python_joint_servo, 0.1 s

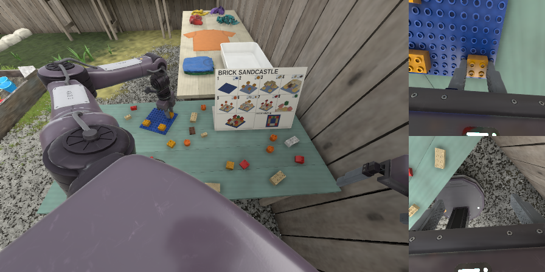R joints 150 46 -129 124 -76 36 158, 390 -210 268, 0 0 -100, 0 -100 0, 110. L joints 69 82 -82 81 -76 -1 19, 407 544 27, 0 0 -100, 94 35 0, 30. Torso joints 638. Base. Head 39 55. Camera 109 46 598, 44 36 -82, 63 -78 0
right.servo_j([2.615, 0.803, -2.254, 2.159, -1.325, 0.633, 2.762])
right.gripper.move(0.110)
left.servo_j([1.199, 1.433, -1.434, 1.415, -1.331, -0.014, 0.336])
left.gripper.move(0.030)
torso.move(0.638)
base.move(0.000, 0.000, 0.000)
head.move(0.684, 0.967)

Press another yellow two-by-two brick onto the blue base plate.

right.servo_j([2.617, 0.804, -2.253, 2.161, -1.326, 0.635, 2.763])
left.servo_j([1.197, 1.433, -1.434, 1.416, -1.331, -0.014, 0.337])
left.gripper.move(0.000)
head.move(0.682, 0.967)
